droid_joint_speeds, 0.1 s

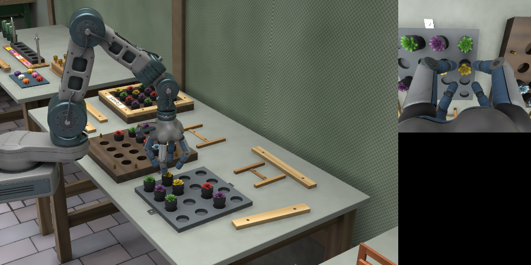R joints 23 -16 9 129 0 42 -67, 505 -99 89, 0 0 -100, 50 87 0, 55, tips 0 -37 157, 37 0 158, 0 37 157, -37 0 157. Torso joints 577. Base. Camera 87 -1547 894, 31 85 -42, 94 -34 1

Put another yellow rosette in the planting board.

[-0.01, 0.00, 0.43, 0.08, 0.00, -0.51, 0.01, 0.71, 0.000, 0.025, 0.000, -0.029, 0.000, -0.005, 0.000, -0.025, 0.000, 0.026, 0.000, 0.000, 0.001, 0.000, 0.000, 0.00]
